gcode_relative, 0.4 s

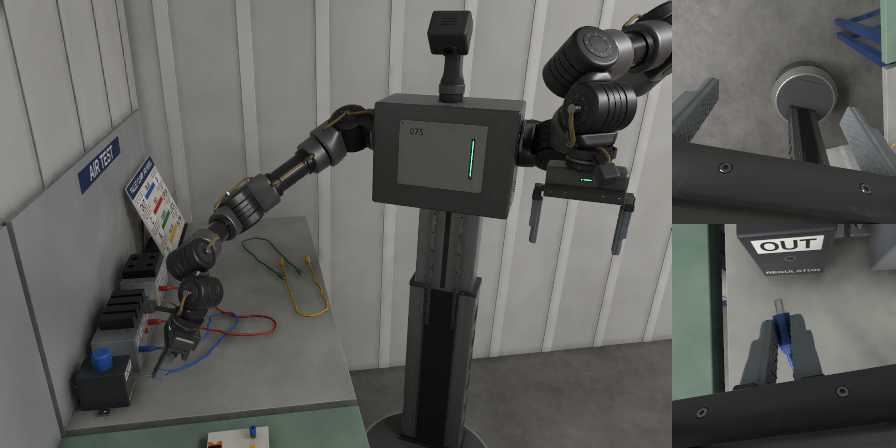R 670 -484 967, 34 -38 -86, -75 -66 0, 13. L 555 304 1372, 0 0 -100, 0 -100 0, 110. Base. Camera 1400 246 1710, -85 -36 -38, -38 92 0

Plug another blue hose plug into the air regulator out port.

T1 G91 G1 X9.0 Y-8.9 Z-7.4 A0.2 B0.2 C-8.5 S0.2
